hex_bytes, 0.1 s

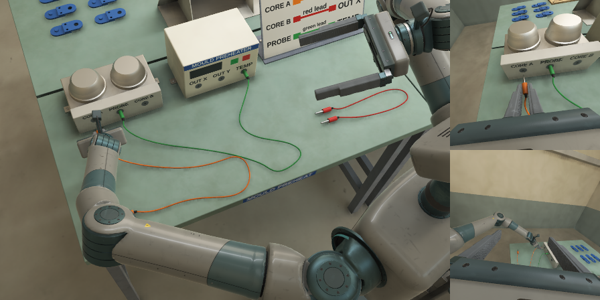R 195 684 601, -95 29 -13, -14 -1 99, 128. L -355 1210 764, -28 72 63, 91 0 41, 15. Base. Camera 1270, 3 86 51, 100 -3 0

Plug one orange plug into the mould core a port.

80080080080080080000081880B821800800800FFF800800800
